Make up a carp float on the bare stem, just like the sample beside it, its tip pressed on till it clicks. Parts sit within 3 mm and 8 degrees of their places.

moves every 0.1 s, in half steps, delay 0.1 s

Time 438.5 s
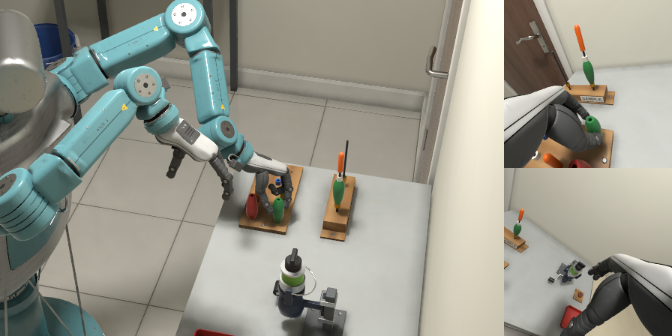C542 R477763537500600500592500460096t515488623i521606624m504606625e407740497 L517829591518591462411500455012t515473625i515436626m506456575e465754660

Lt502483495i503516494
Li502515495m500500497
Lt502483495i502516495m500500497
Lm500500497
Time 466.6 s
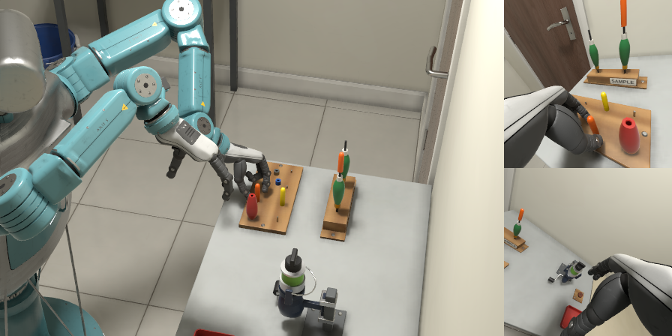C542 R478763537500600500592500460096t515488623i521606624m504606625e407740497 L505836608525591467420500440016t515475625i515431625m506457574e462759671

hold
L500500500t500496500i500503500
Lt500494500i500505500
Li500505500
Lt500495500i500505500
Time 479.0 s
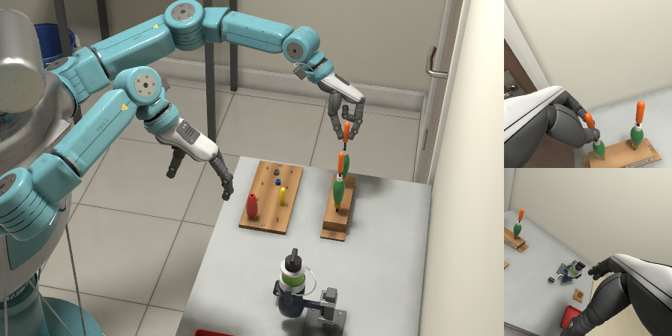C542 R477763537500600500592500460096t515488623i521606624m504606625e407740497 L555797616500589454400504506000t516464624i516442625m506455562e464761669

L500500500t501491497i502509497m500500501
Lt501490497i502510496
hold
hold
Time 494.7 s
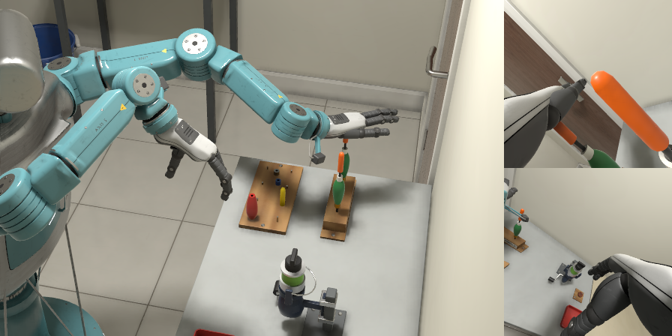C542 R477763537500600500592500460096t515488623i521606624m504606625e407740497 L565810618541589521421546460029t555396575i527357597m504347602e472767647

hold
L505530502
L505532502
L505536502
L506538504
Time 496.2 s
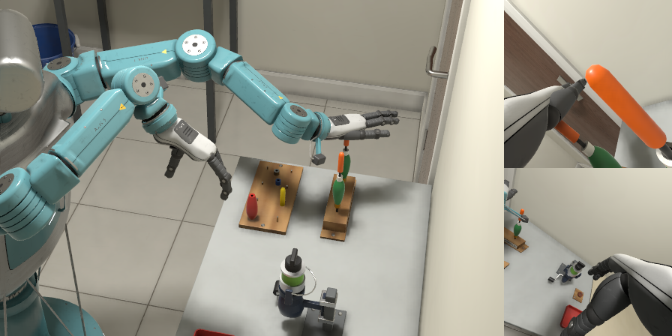C542 R477763537500600500592500460096t515488623i521606624m504606625e407740497 L565811618541589520420545460029t555396575i527357597m504347602e472767647

L494446496
L476420488
L453420477
L436434467
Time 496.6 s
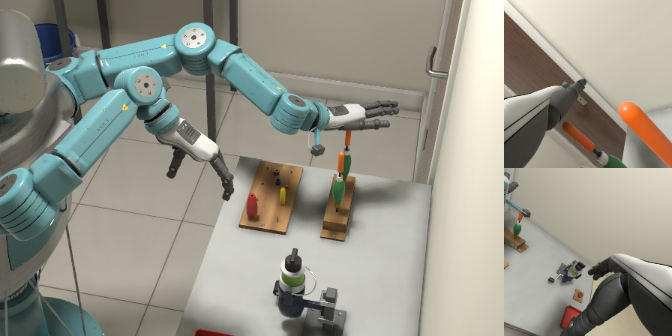C542 R477763537500600500592500460096t515488623i521606624m504606625e407740497 L562799617542588521421547461029t555396575i527357597m504347602e470760649

L435450465
L441462469
L457476478
L473486487
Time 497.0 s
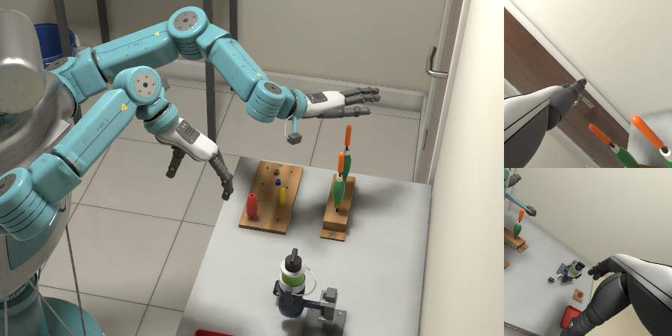C542 R477763537500600500592500460096t515488623i521606624m504606625e407740497 L549789610543588521421547461029t555396575i527357597m504347602e467753651

L489494494
hold
hold
hold
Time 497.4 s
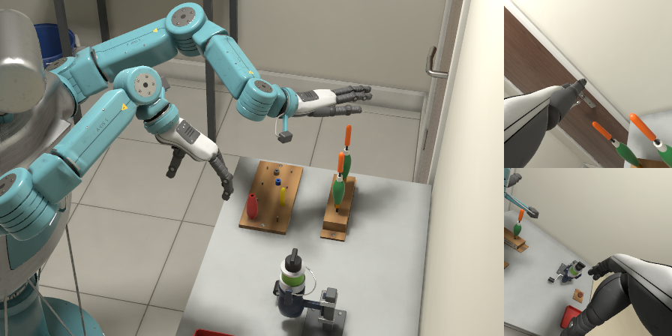C542 R477763537500600500592500460096t515488623i521606624m504606625e407740497 L547787609542588521421547461029t555396575i527357597m504347602e467753651

hold
hold
L500502500
hold
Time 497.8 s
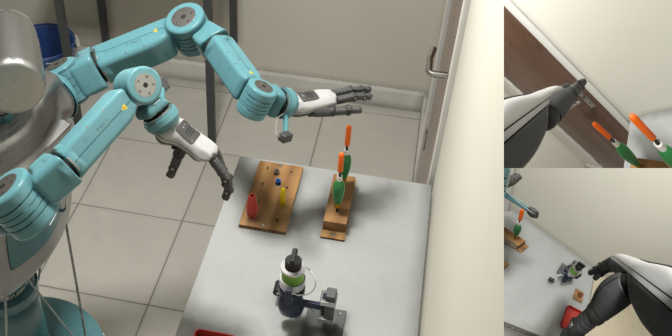C542 R477763537500600500592500460096t515488623i521606624m504606625e407740497 L547787609542588521421547461029t555396575i527357597m504347602e467753651

hold
L500502500
hold
hold
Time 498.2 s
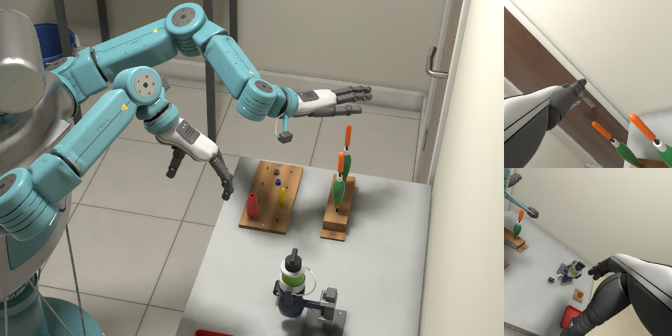C542 R478763537500600500592500460096t515488623i521606624m504606625e407740497 L547787609542588521421547461029t555396575i527357597m504347602e467753651

done
